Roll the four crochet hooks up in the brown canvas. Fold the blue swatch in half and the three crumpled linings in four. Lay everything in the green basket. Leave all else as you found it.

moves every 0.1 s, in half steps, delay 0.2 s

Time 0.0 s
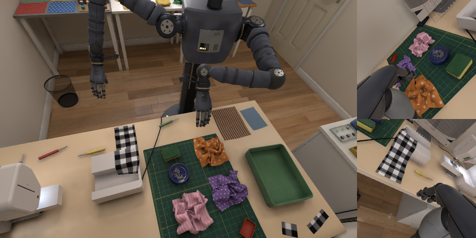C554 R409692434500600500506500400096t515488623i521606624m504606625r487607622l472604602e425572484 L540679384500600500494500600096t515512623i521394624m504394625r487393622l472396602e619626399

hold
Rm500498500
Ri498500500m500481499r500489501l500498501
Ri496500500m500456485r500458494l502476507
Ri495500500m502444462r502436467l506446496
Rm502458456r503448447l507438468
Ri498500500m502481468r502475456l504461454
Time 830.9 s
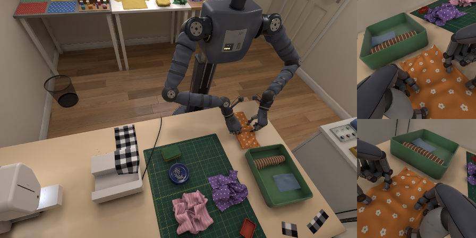C554 R611729396533593513540499408021t516521624i515571626m506543574r490540566l479539560e505672413 L635729402465593495487500599021t516479625i515429625m506457574r490460566l478461560e701664487

Rt499504500i500492499 Lt499495500i500505500
Rt499505500i500491499 Lt499494500i500505500
Rt499505500i500492499 Lt499494500i501505500
Rt499505500i500494500 Lt499494500i501505500
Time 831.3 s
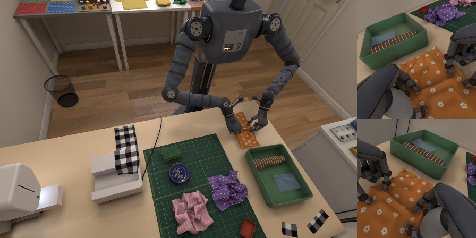C554 R611729396533593513540499408014t516525625i515564626m506543574r490540566l479539560e505672413 L635729402465593495487500599016t516476625i515434625m506457574r490460566l478461560e701664487

Rt499506500i501494500 Lt498494500i500506500
Rt499506500i501494500 Lt498494499i500506500
R500512500t499507500i501493500 Lt498493499i500506500
Rt499508499i501494499 Lt498493500i501507500
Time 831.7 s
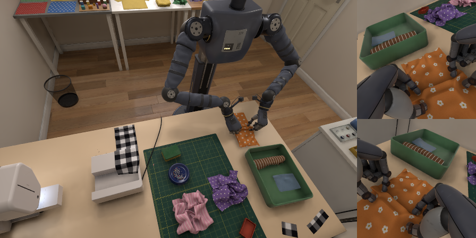C554 R611729397533593514540499408006t516529625i516557626m506543574r490540566l479539560e505672413 L635729402465593495487500599008t517471625i516439626m506457574r490460566l478461560e701664487

Rt499509499i501494499 Lt498495500i501507500
R501510497t499509499i501495499 L502508499t498494500i501508499
Rt498508499 Lt498493499i501508498
Rt498509499i500496499 Lt499496499i501504499
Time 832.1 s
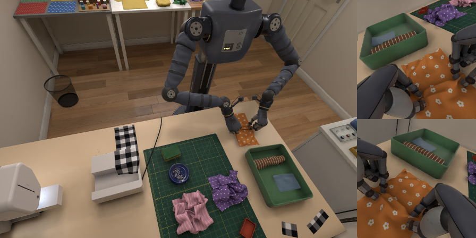C554 R611729397533593514540500408000t517533625i517551625m506543574r490540566l479539560e505671413 L635729402465593495487501599000t517465625i516445626m506457574r490460566l478461560e701664488

Rt499508498 Lt499491497i501508497m500500499r500500499l501500499
Rt499513496i501492497m500500498r500500498l500500499 L502508499t499487496i502512496m500500497r500500497l501500497
Rt499517494i502487495m500500497r500500497l500500497 Lt499485495i502514495
Rt500517494m500500497 Lm500500497r500500497
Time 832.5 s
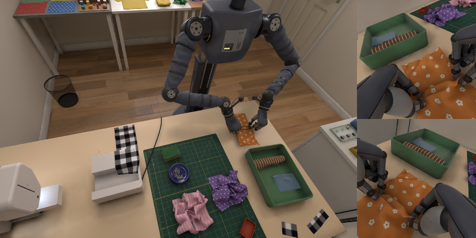C554 R611729397533593514540500408000t517535626i517551625m506543574r490540566l479539560e505672413 L635729402465593495487501599000t517464625i517449625m506456573r490460565l479461559e701664488

R499510498m500500497r500500497l501500497 Lm500500497r500500497l501499497
Rm500500497r500500497l501501497 Lt499484495i502513495m500500497
Rm500500497 Lm500500497r500500497
Rm500500497r500500497l500500498 Lm500500497r500500497l500500498
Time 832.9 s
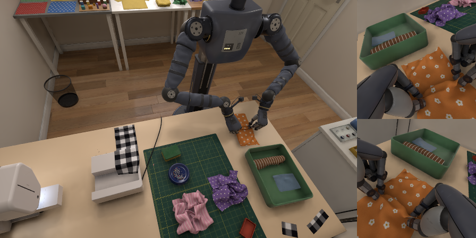C554 R611729397533593514540500408000t517535626i517550625m506544570r490540562l479539556e505672413 L635729402465593495487501599000t517464625i517450625m506456569r490460561l479460555e701664488

Rm500500497r500500497l500500498 L502508499m500500497l500500498
R499512498m500500497l500500498 Lm500500497r500499497l500500498
Rm500500497r500501498l500501498 Lm500500497l500499498
Rm500500497 Lm500499498
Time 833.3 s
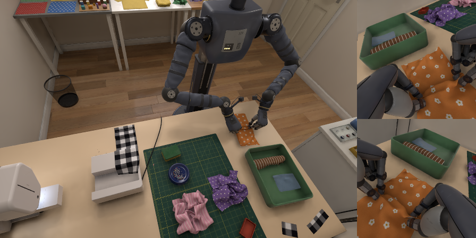C554 R611729397533593514540500408000t517535626i517550625m506544566r490540559l479540553e505672413 L635729402465593495487501599000t517464625i517450625m506456565r490460559l479460553e701664488

R499510498m500501498r500501499l500501499 Lm500499498r500499499l500499499
Rr499501499l500501499 Lm500499499l500499499
Rm500501499 Lr500499499
R499512498i502487495r499501499l500501499 Lr499499499
Rr500501499 Lr499499499
Lr500499499
R499510498r500502499
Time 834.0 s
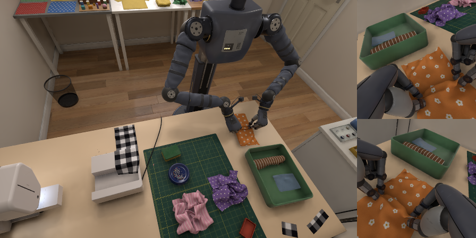C554 R611729397533593514540500408000t517534626i517550625m506545563r490542556l478542551e505672413 L635729402465593495487501599000t517464625i517450625m506455563r490458556l478459551e701664488

Lr500499500
hold
hold
R500512500
hold
hold
R499510498
hold
hold
R498512501
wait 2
R499508498t500520494i503485494 L502504499t500481494i503516494
R499502498t501527490i504478490m500500501r500500501l500500501 L502498499t501474490i505522489l500500501
R500494500t501529489i505477489 L502490499t501473489i505524488
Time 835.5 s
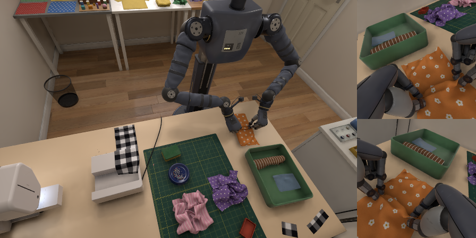C554 R611729397533593514540500408000t517534626i517549625m506545563r490543556l478542551e505672413 L635729402465593495487501599000t517464625i517450625m506455563r490457556l478459550e701664488

R498484501t501530488i505476488 L500482500
R498474501t501526490i504479490m500500499r500500499l501500500 L499474503
R500470500t500520494i503486494 L499468503
R500468500t499517495i502488495 L501468502l501500500
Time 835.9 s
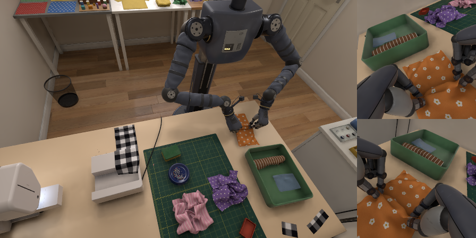C554 R611726397533593514540500408000t517535626i517549625m506545563r490543557l478542551e504671412 L636725402465594495487500599000t517462625i517450625m506455563r490457556l478458551e702663488

R499468498 L500470500
R499472498t500516495 L500474500
R500478500 L498478501
R500484500e500490491 L501482502
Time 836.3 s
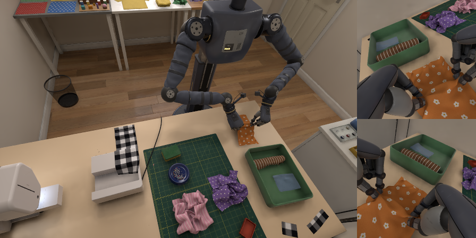C554 R611719397533593514540500408000t516536626i517551625m506545562r490543556l478542551e504669411 L636719402465594495487500599000t517462625i517450625m506455563r490457556l478458551e704660488

R500488500 L500488500
L500494500
hold
hold
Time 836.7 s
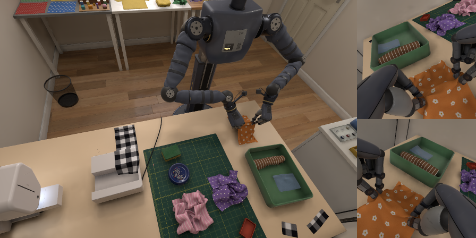C554 R611716397533593514540500408000t516536626i517551625m506545562r490543556l478542551e503668409 L636716402465594495487500599000t517462625i517450625m506455563r490457556l478458551e705659488

hold
R503496501 L500498500
R503490501 L503492501
R504484500 L505486502
R504480500 L505480502
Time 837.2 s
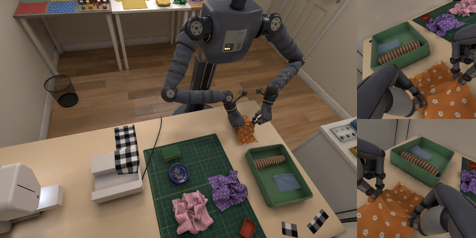C554 R611715397533593514540500408000t516536626i517551625m506545562r490543556l478542551e504668409 L636715402465594495487500599000t517462625i517450625m506455563r490457556l478458551e705659488

R508474503 L507476501
R510470502 L509472500
R509470500 L510470502
R509470500500502500500 L508470503
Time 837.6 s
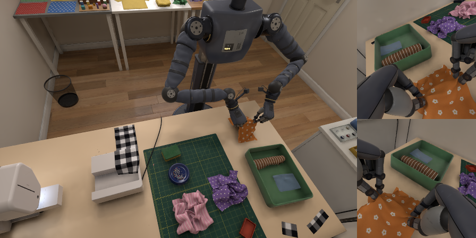C554 R612710397533593514540500408000t516536626i517551625m506545562r490543556l478542551e505667408 L637710403465594495487501599000t517462625i517450625m506455563r490457556l478458551e707656488

R510468502 L508470503
R510468502e512488485 L507468501
R509470500 L509468500500502500500
R509470500 L510470502
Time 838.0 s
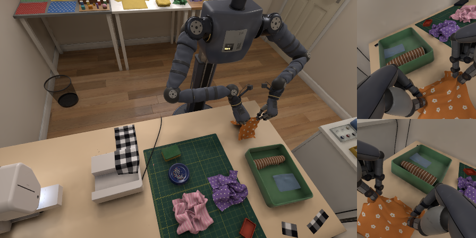C554 R614704397533593514539500408000t516536626i517551625m506545562r490543556l478542551e507666406 L639704403465594495487501599000t517462625i517450625m506455563r490457556l478458551e708653488

R509468500 L508470503
R510468502 L508470503e511476499
R510468502 L510470502
R510470502500502500500 L507470501
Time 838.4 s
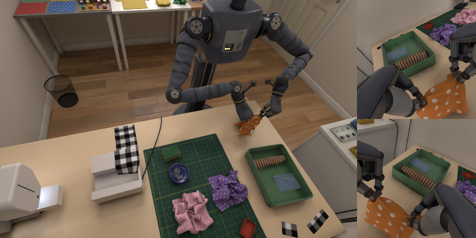C554 R616697397533593514539500408000t516536626i517551625m506545562r490543556l478542551e511663403 L641697403465594495488501599000t517462625i517450625m506455563r490457556l478458551e711648489

R507474501 L507474501501502502500
R507476501 L505478502
R504482500 L505482502
R503490501 L503488501
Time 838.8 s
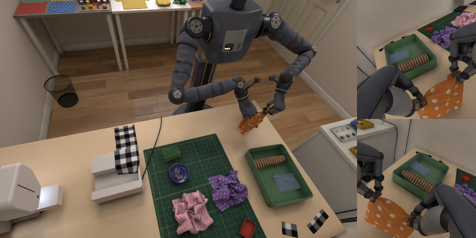C554 R618691397533593513538500408000t516536626i517551625m506545562r490543556l478542551e514662401 L643691404464593496489500599000t517462625i517450625m506455563r490457556l478458551e713644489

hold
R500498500 L500498500
hold
hold
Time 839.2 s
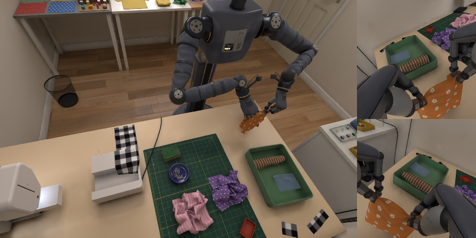C554 R619689397533593513538500408000t516536626i517551625m506545562r490543556l478542551e515661400 L643689404464593496489500599000t517462625i517450625m506455563r490457556l478458551e713643489

hold
hold
hold
hold
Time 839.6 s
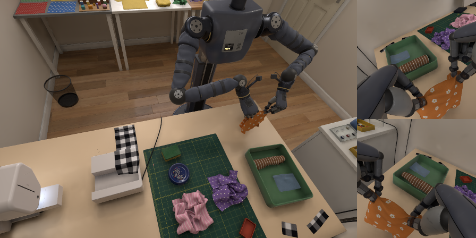C554 R619689397533593513538500408000t516536626i517551625m506545562r490543556l478542551e514661400 L643689404464593496489500599000t517462625i517450625m506455563r490457556l478458551e713643489

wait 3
R502494495 L502496495499500498500
R502490487499500498500 L504490487497500499500
R504486482497500499500 L507486483497500499500
R503486480497500499500 L506486481497500499500
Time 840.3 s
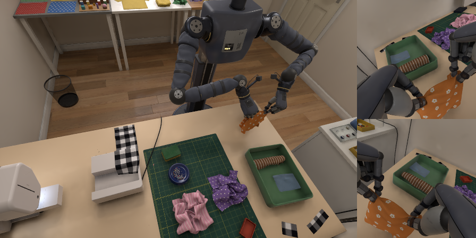C554 R619689396533593513538500408000t516536626i517551625m506545562r490543556l478542551e515661400 L643689403465594495489501599000t517462625i517450625m506455563r490457556l478458551e713643489

R506484481497500499500e503486489 L506484481497500499500
R505486479496500500500e503486489 L507484478495500498500
R506484477495500498500e504488491 L508484476
R507484474e504488491 L508484476496500500500
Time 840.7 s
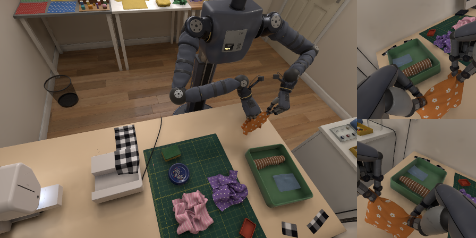C554 R620686392534593511538497408000t516536626i517551625m506545562r490543556l478542551e515658398 L645686399465594493489503599000t517462625i517450625m506455563r490457556l478458551e713643487

R508482471496500497500 L509482473496500500500
R508482471495500498500 L509482470495500498500
R508484469495500498500 L509482470495500498500
R508484469495500498500 L508484469495500498500
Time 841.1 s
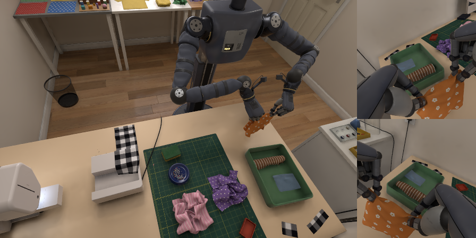C554 R621682386535593508538494408000t516536626i517551625m506545562r490543556l478542551e516656396 L647682393466593490489506599000t517462625i517450625m506455563r490457556l478458551e713643484

R509482466495500498500 L509484466495500498500
R510482463495500498500 L510484463495500498500
R509484461493500499500 L512484462492498497500
R511484460490500498500 L511484460492498497500
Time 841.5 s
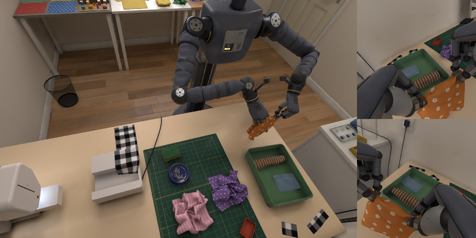C554 R623678379536593505538490408000t516536626i517551625m506545562r490543556l478542551e517654395 L649679386467593487489510599000t517462625i517450625m506455563r490457556l478458551e712643479

R512484458489500497500 L512484458492500497500
R512484458491500496500e504484491 L511484456489500497500
R510486454492500497500 L513484455489500497500
R511486452490502498500 L512484453490500498500e494496476
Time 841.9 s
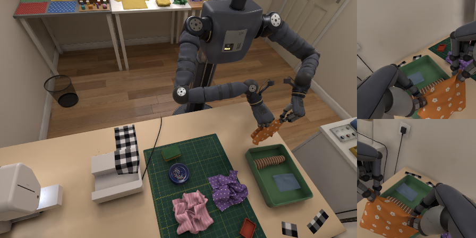C554 R626675370537593499538483409000t516536626i517551625m506545562r490543556l478542551e519651393 L651675376469593481489516598000t517462625i517450625m506455563r490457556l478458551e710644475

R514486452489500497500 L514486452490500498500
R514488452489500497500 L513488451489500497500
R513490451489500497500 L514490452489500497500
R513490451489500497500 L513490451489500497500
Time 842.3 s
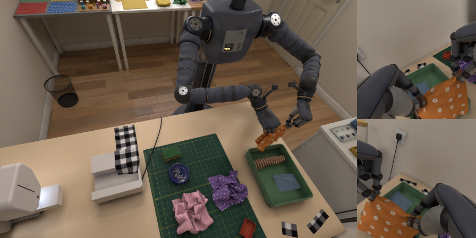C554 R628672359539592492538476410000t516536626i517551625m506545562r490543556l478542551e521649392 L654672366470592474489523597000t517462625i517450625m506455563r490457556l478458551e708644469

R512490453489500497500 L514492452489500497500
R512492453487500496500 L512494453487500498500
R514494452487502496500e512492496 L514494452485498497500
R514496452487502496500t500517494i503485494 L514494452487498496500
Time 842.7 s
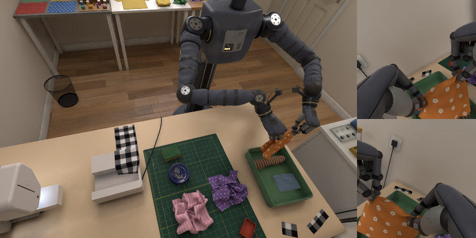C554 R631670348540590485537469413000t516536626i517551625m506545562r490543556l478542551e524648391 L657670355472590467490531595000t517463625i517450625m506455563r490457556l478458551e705645464

R514494452487500496500t500516495i503486495 L514494452487500498500
R512496453489500497500t499517494i501485494 L514494452487500498500
R512496453489500497500t499515495i497487494 L512496453487500496500
R510496454487500496500 L513496455487500496500
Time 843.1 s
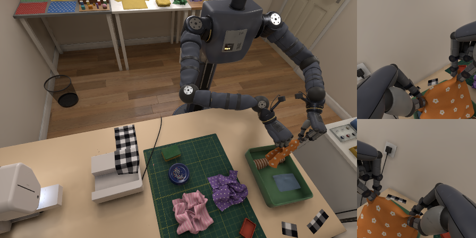C554 R634669338543587476536460416000t517537625i522550626m506545562r490543556l478542551e527647390 L660669344474587459491540591000t517463625i517450625m506455563r490457556l478458551e702646459

R511498456487500496500t503516495i503485494 L514498457487498498500
R512498458487500498500t503518494i503482493 L512498458487498498500
R510498459489500497500t503520493i504480492 L512498458489500497500
R510500459489500497500t502518494i502482493 L511498460489500497500
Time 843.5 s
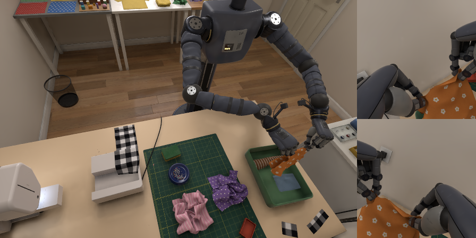C554 R637669327545584469535452420000t514537625i517552626m506545562r490543556l478542551e531647390 L662668334476584451492549587000t517463625i517450625m506455563r490457556l478458551e698647454

R509500461489502497500t501515495i500487495 L510500463489500497500
R508500464492502497500t503517495i503486495 L510502463492500497500
R509500466492500497500t502516495e521490498 L511500465492500497500
R508498464492500497500 L510500468492498497500
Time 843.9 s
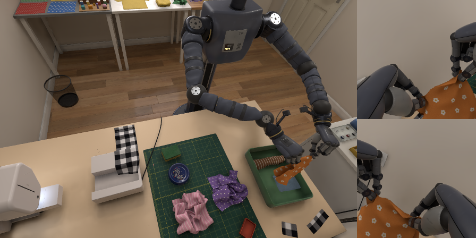C554 R639668318546580463534445424000t514536625i517550625m506545562r490543556l478542551e536647391 L664668325478580445493555583000t517463625i517450625m506455563r490457556l478458551e694646448

R508500469492500497500 L508500469493498499500
R508500471493500499500 L508500469493500499500
R508500471495500498500 L508500471494500497500
R506498472494500497500 L507500474494500497500
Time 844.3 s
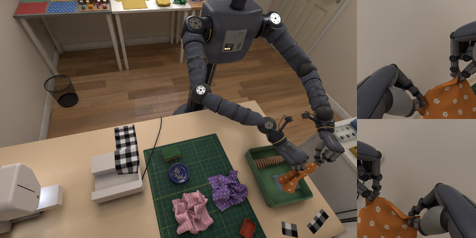C554 R641668311548578459533441427000t516536626i522550625m506545562r490543556l478542551e542645391 L666668318479577440493560580000t517463625i517450625m506455563r490457556l478458551e691645443

R506500477494500497500 L505500475495500498500
R506500477493500499500 L508498476495500498500
R507500478i497488495 L505500479495500498500
R504500482496502500500 L505500484
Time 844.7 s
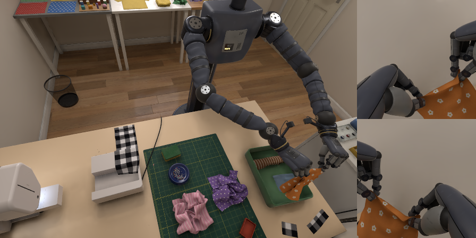C554 R642668305549575455533437430000t514537625i522549625m506545562r490543556l478542551e547644391 L668668312480575437495563577000t517463625i517450625m506455563r490457556l478458551e688640438

R503500492 L504500491497500499500
R501500497499500498500 L503498496
hold
hold
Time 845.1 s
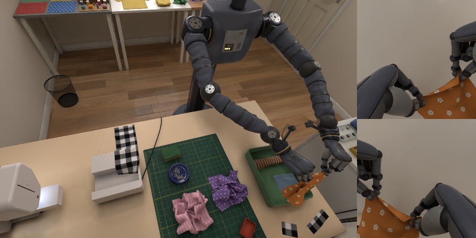C554 R643668302548574453532435431000t511537625i517550625m506545562r490543556l478542551e550644392 L669668309480574435495565576000t517463625i517450625m506455563r490457556l478458551e687637436

hold
hold
R498500501
R498502501 L500502500
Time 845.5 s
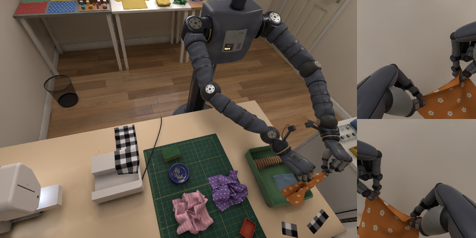C554 R643668302549574453532435431000t511537625i517550625m506545562r490543556l478542551e550644392 L669668309481574435495565576000t517462625i517450625m506455563r490457556l478458551e687637436

R498512501e499510498 L500512500e500512500
R500526500e499526498 L500526500e500530500
R500542500e500540500 L500544500e500542500
R500552500e504548503 L502552499e497544499
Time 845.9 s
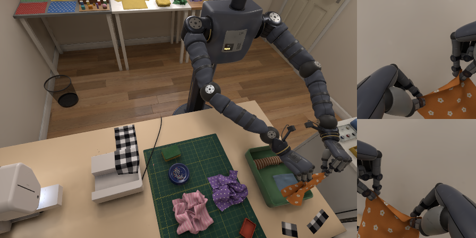C554 R643670302549574453532435431000t511537625i517550625m506545562r490543556l478542551e550647392 L669670309481574435495565576000t517462625i517450625m506455563r490457556l478458551e687640436

R500548500e504544503 L500548500e499542498
R500542500e503542501 L500542500e500540500
R500540500e500542500 L500540500e500540500
R498542501e499544498 L501540502e501544502
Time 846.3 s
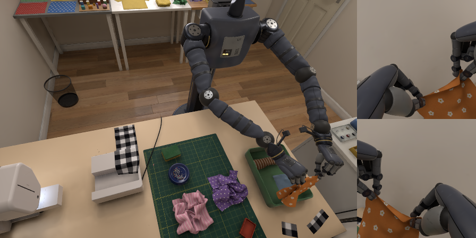C554 R643681302549574453532435431000t511537625i517550625m506545562r490543556l478542551e551656393 L669681309481574435495565576000t517462625i517450625m506455563r490457556l478458551e686649436

R500540500e497542499 L500540500e501542502
R500540500e499542498 L500540500e501542502
R500532500e496538497 L500532500e503542501
R498518501e495524496 L501520502e504530503
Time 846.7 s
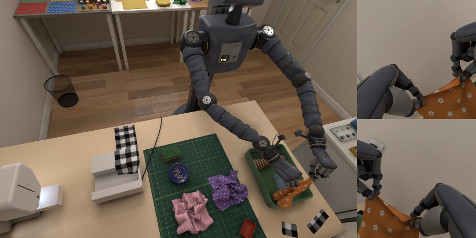C554 R643690302549574453532435431000t511537625i517550625m506545562r490543556l478542551e551666392 L669690309481574435495565576000t517462625i517450625m506455563r490457556l478458551e686658436

Re496508497 Le503510501
hold
hold
hold
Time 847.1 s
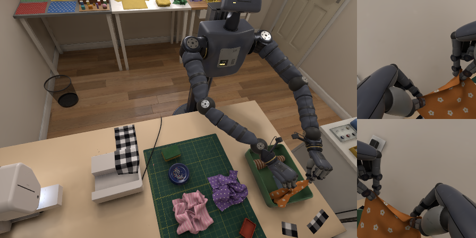C554 R643693302549574453532435431000t511537625i517550625m506545562r490543556l478542551e550669392 L669693309480574435495565576000t517462625i517450625m506455563r490457556l478458551e687662436

hold
hold
hold
R498502505501500502500 L498500505501500502500
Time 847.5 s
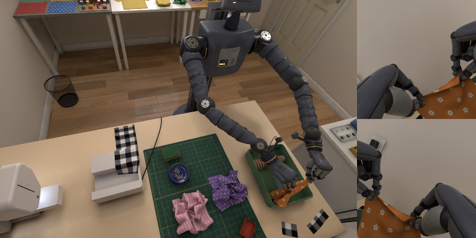C554 R643693302549574453532435431000t511537625i517550625m506545562r490543556l478542551e550669392 L669693309481574435495565576000t517462625i517450625m506455563r490457556l478458551e687662436

R498504510503500501500 L496502509503500501500
R498504513503500501500 L495504512504500500500
R496504513503500501500 L496504513
R494504514505500502500 L497506515504500503500
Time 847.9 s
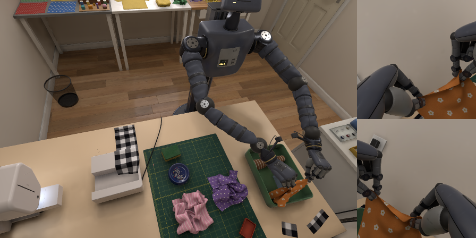C554 R643694304548575454532436430000t511537625i517550625m506545562r490543556l478542551e548669392 L668694310480575437495564577000t517462625i517450625m506455563r490457556l478458551e687664437

R497508515505500502500 L497508515504500503500
R497508515505500502500 L497508515505500502500
R495510516505500502500 L495508516505500502500
R494510514505500502500 L495510516505500502500
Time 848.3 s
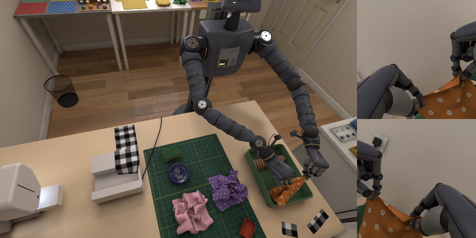C554 R642696307548577457533439428000t511537625i517550625m506545562r490543556l478542551e545670391 L668695313479576439494561579000t517462625i517450625m506455563r490457556l478458551e689668440

R494514514505498502500 L497512515505500502500
R497516515507500501500 L497516515507500501500
R497518515508500503500 L497518515508500503500
R497518515508500503500 L497520515508500503500
